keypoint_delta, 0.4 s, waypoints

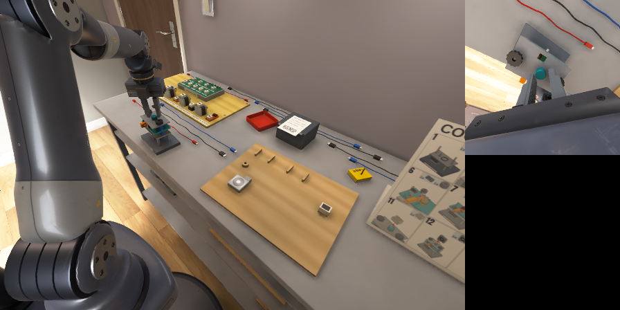R -279 389 653, 0 100 0, 100 0 1, 25. Base. Camera 522, 0 67 74, 100 0 0

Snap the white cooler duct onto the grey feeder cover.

R564484462500500504500500496 B500500500
